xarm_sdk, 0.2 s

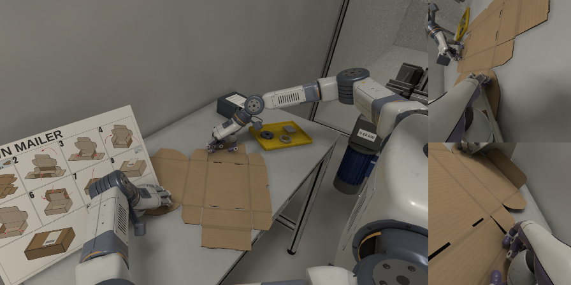R 591 -306 -1, 2 1 -100, 70 71 2, 29, tips 16 17 107, 16 78 107, 6 43 74, -10 41 66, -22 39 59. L 605 98 6, 31 -2 -95, 27 96 7, 96, tips 15 36 106, 19 -130 107, 5 -131 108, -13 -131 104, -31 -125 83. Base. Camera 171 491 675, 41 -71 -57, -84 -54 7
right.set_servo_cartesian([591.3, -305.5, -0.6, 178.8, 0.1, 135.2])
right.set_gripper_position(253)
right.move_thumb(15.7, 17.0, 106.5)
right.move_index(16.0, 77.8, 107.2)
right.move_middle(6.0, 43.2, 74.4)
right.move_ring(-10.0, 40.7, 65.7)
right.move_little(-21.6, 39.3, 59.1)
left.set_servo_cartesian([605.3, 98.1, 5.9, 175.7, 17.8, 162.9])
left.set_gripper_position(850)
left.move_thumb(15.0, 36.3, 106.1)
left.move_index(19.4, -129.6, 107.0)
left.move_middle(4.9, -130.5, 108.2)
left.move_ring(-12.6, -130.6, 104.3)
left.move_little(-30.8, -125.1, 83.2)
base.move(0.0, 0.0, 0.0)

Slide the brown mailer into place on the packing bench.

right.set_servo_cartesian([609.3, -316.8, -12.6, 179.9, -0.3, 136.2])
right.set_gripper_position(278)
right.move_thumb(15.0, 16.0, 106.8)
right.move_index(14.2, 81.8, 110.4)
right.move_middle(6.0, 43.7, 74.8)
right.move_ring(-10.0, 40.7, 65.8)
right.move_little(-21.4, 39.3, 59.1)
left.set_servo_cartesian([620.0, 90.2, -6.1, 172.5, 17.6, 163.9])
left.move_thumb(14.5, 35.8, 106.5)
left.move_index(20.4, -116.5, 115.0)
left.move_middle(3.9, -130.5, 108.2)
left.move_ring(-12.6, -130.7, 104.8)
left.move_little(-30.4, -124.8, 84.0)
base.move(0.0, 0.1, 0.0)
